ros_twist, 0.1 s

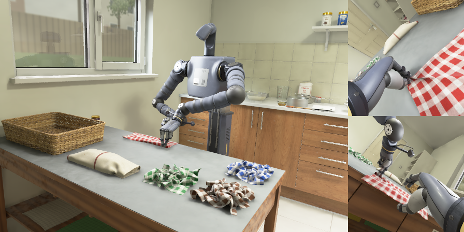R 376 -21 32, 78 24 -58, 56 17 81, 60, tips 15 9 125, 24 84 126, 7 85 125, -10 40 66, -22 39 60. L 524 144 23, 15 2 -99, -98 -11 -15, 0, tips 15 -38 125, 25 -49 125, 7 -52 127, -10 -43 56, -22 -42 51. Base. Camera 1388 1188 463, -65 -73 -21, -75 66 4

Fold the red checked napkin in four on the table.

right_twist: {linear: {x: -0.010, y: 0.149, z: -0.044}, angular: {x: 0.10, y: -0.33, z: -0.03}}
right_gripper: {position: 0.060}
right_thumb: {thumb_x: 0.000, thumb_y: 0.000, thumb_z: 0.000}
right_index: {index_x: 0.000, index_y: 0.000, index_z: 0.000}
right_middle: {middle_x: 0.000, middle_y: 0.000, middle_z: 0.000}
right_ring: {ring_x: 0.000, ring_y: 0.000, ring_z: 0.000}
right_little: {little_x: 0.000, little_y: 0.000, little_z: 0.000}
left_twist: {linear: {x: 0.000, y: 0.000, z: 0.000}, angular: {x: 0.00, y: 0.00, z: 0.00}}
left_gripper: {position: 0.000}
left_thumb: {thumb_x: 0.000, thumb_y: 0.000, thumb_z: 0.000}
left_index: {index_x: 0.000, index_y: 0.000, index_z: 0.000}
left_middle: {middle_x: 0.000, middle_y: 0.000, middle_z: 0.000}
left_ring: {ring_x: 0.000, ring_y: 0.000, ring_z: 0.000}
left_little: {little_x: 0.000, little_y: 0.000, little_z: 0.000}
cmd_vel: {linear: {x: 0.000, y: 0.000}, angular: {z: 0.00}}
